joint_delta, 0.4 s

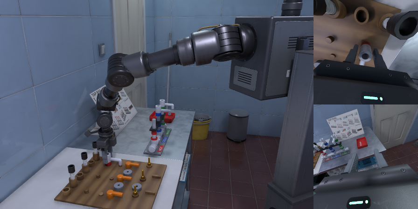R joints 80 54 -123 105 20 -7 -104, 605 -215 294, 66 67 -35, 71 -70 0, 48. L joints 65 61 -118 62 -40 10 -26, 415 627 44, 0 0 -100, 82 -58 0, 44. Torso joints 934. Camera -646 788 682, 88 -35 -33, -37 -93 -1

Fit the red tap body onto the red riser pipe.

L493495501491505503500460
